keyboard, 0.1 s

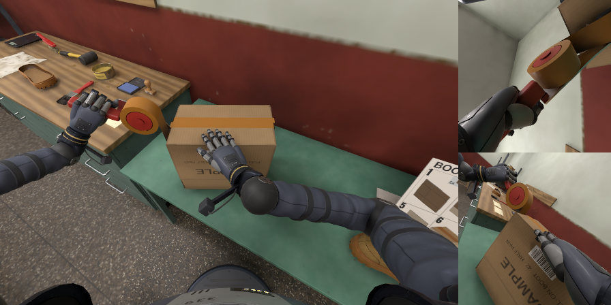R -32 463 309, -18 90 39, -39 -43 81, 30, tips 55 104 75, 27 144 96, 4 154 102, -18 145 97, -40 124 84. L -370 343 492, 22 -19 96, -66 69 29, 0, tips 39 -71 101, 19 -31 84, 5 -31 76, -10 -41 79, -18 -29 74. Base. Head 0 52. Camera 1461, 0 79 62, 100 0 0

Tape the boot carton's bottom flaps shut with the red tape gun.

R> x15 L> d9 r16 e1 j6
